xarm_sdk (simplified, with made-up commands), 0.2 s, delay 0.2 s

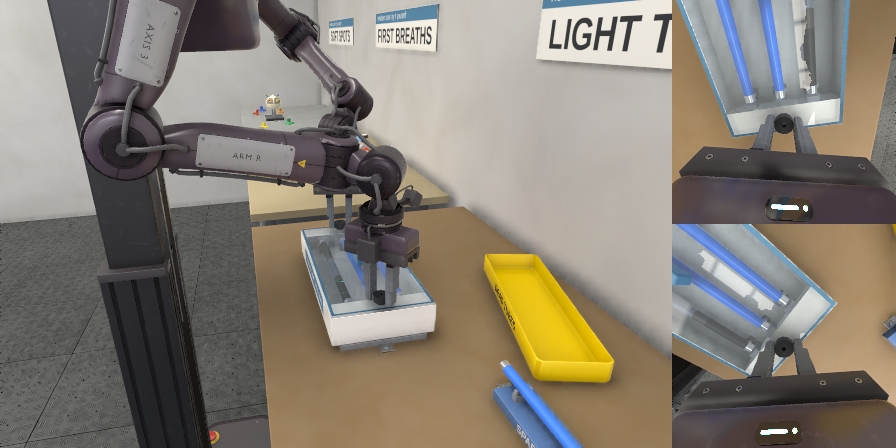R 291 -200 85, 0 0 -100, 67 -74 0, 27. L 291 131 85, 0 0 -100, -97 24 0, 27. Base. Camera 98 -844 483, 17 91 -38, 98 -20 -3
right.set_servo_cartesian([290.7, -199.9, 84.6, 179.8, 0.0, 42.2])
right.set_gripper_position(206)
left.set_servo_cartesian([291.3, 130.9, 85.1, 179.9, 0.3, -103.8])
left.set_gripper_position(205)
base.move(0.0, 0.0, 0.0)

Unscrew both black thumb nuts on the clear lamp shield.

right.set_servo_cartesian([291.1, -200.0, 86.1, 179.9, 0.0, 93.4])
right.set_gripper_position(4)
left.set_servo_cartesian([291.1, 130.9, 85.6, 180.3, 0.1, -52.5])
left.set_gripper_position(2)
